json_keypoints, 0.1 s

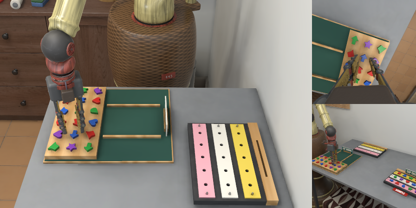R 493 -435 64, -1 0 -100, 0 -100 0, 35. Base. Camera 1393 -511 871, -72 28 -64, 35 94 1
{"arm": {"points": [493.9, -435.4, 184.0, 492.9, -407.2, 64.1, 493.1, -462.6, 63.9]}, "base": [0.0, 0.0, 0.000]}

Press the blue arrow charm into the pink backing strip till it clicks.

{"arm": {"points": [493.7, -435.4, 183.9, 492.9, -409.2, 64.0, 493.1, -460.8, 63.8]}}
